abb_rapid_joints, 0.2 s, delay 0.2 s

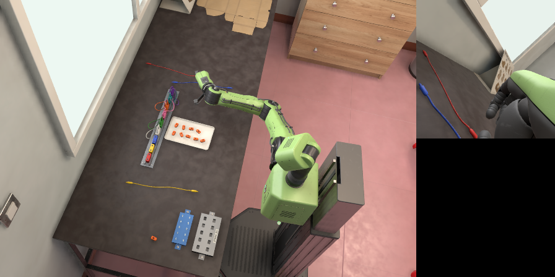R joints 11 62 100 -83 58, 489 -622 76, 9 -52 -85, 49 -72 49, 10, tips 17 29 106, 18 64 108, 6 44 74, -10 40 66. Torso joints 498. Base. Camera 360 721 1669, 2 -54 -84, -99 -15 7
MoveAbsJ [11.1,62.1,99.7,-82.9,58.5], vmax, fine, tool0;
g_MoveTo 9.8;
Set_thumb [17.1,29.3,106.3];
Set_index [17.5,64.5,107.7];
Set_middle [6.3,43.6,73.8];
Set_ring [-9.8,40.4,65.8];
Set_torso [498.2];
Set_base [0.0,0.0,0.0];

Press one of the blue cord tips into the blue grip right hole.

MoveAbsJ [27.4,52.0,82.5,-80.0,57.4], vmax, fine, tool0;
g_MoveTo 10.1;
Set_thumb [17.4,29.6,106.8];
Set_index [17.5,64.1,107.7];
Set_middle [6.3,43.7,74.1];
Set_ring [-9.9,40.8,65.6];
Set_base [-0.1,0.0,0.0];
